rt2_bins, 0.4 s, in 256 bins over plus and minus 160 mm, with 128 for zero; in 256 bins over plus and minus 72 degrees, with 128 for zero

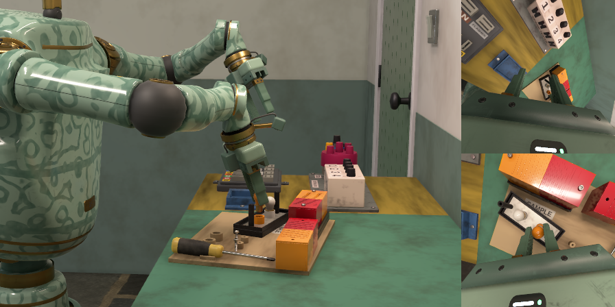R 510 28 77, 29 17 -94, 51 -86 0, 22. L 478 308 218, 45 -20 -87, 60 -65 46, 50. Base. Camera 691 -1354 414, -17 97 -17, 99 17 0

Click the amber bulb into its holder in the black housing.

0 128 128 114 128 128 128 227 128 128 128 128 128 128 140 128 128 128
